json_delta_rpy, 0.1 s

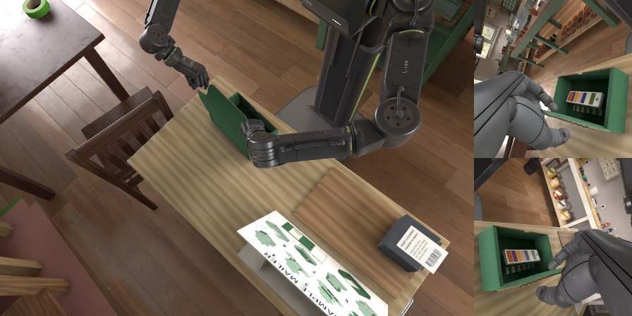R 525 -142 202, 18 26 -95, -64 76 9, 15, tips 12 20 105, 13 58 105, 5 37 62, -8 34 55, -18 33 50. L 527 117 202, 18 -26 -95, 65 75 -9, 15, tips 13 -20 104, 13 -59 105, 5 -37 62, -8 -34 55, -18 -33 50. Base. Camera 762 471 1071, -17 -36 -92, -76 65 -11

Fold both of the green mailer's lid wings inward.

{"right": {"position": {"x": 0.2, "y": 0.1, "z": -3.3}, "grip": 0.18}, "left": {"position": {"x": 0.2, "y": 0.2, "z": -2.8}}}
